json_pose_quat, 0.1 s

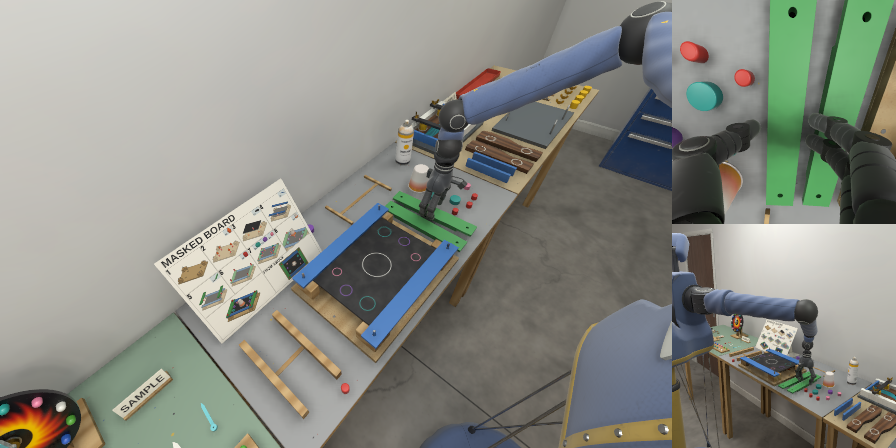R 575 -604 921, 0 1 -100, 12 99 1, 62, tips 0 -43 177, 15 42 179, -15 41 178. Base. Camera 375 257 1773, 41 -53 -74, -83 -55 -7
{"arm": {"position": [0.575, -0.604, 0.921], "rotation": [0.002, 0.059, 0.998, 0.006], "gripper": 0.062, "thumb": [0.000, -0.043, 0.177], "index": [0.015, 0.042, 0.179], "middle": [-0.015, 0.041, 0.178]}, "base": [0.000, 0.000, 0.000]}

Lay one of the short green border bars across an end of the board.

{"arm": {"position": [0.574, -0.613, 0.916], "rotation": [0.004, 0.059, 0.998, 0.006], "gripper": 0.055, "thumb": [0.000, -0.041, 0.177], "index": [0.015, 0.040, 0.179], "middle": [-0.015, 0.039, 0.178]}}
